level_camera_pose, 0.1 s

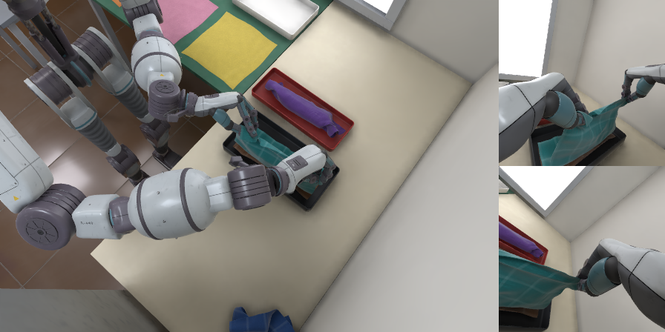R 178 843 284, 47 88 -1, 73 -38 57, 0, tips 18 48 153, 29 61 154, 6 61 155. L 5 879 425, 65 57 -50, -75 35 -56, 0, tips 18 -48 154, 29 -60 154, 6 -62 156. Base. Camera 1047, 0 94 34, 100 0 0
R545711321547588499573462557000t500500500i500500500m500500500 L501720356565557450425535444000t500500500i500500500m500500500 B500500500

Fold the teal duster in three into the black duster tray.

R546712323546589498573464558000t505521492i500487495m501493496 L502721358565557450425534443000t506476492i500513495m501508496
